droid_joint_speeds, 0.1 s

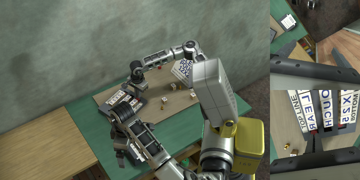R joints 102 59 -112 90 -84 78 -35, 473 -349 73, 0 0 -100, 90 -44 0, 3. L joints -21 144 55 81 139 -110 37, 372 233 448, 0 0 -100, 0 100 0, 110. Torso joints 380. Base. Camera 160 836 1453, 18 -65 -74, -97 -23 -4

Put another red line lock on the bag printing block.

[0.34, 0.39, -0.23, -0.18, 0.12, 0.16, -0.98, 0.72, 0.00, 0.11, 0.03, -0.24, 0.03, -0.14, -0.07, 0.00, -0.055, 0.000, 0.000, 0.00]
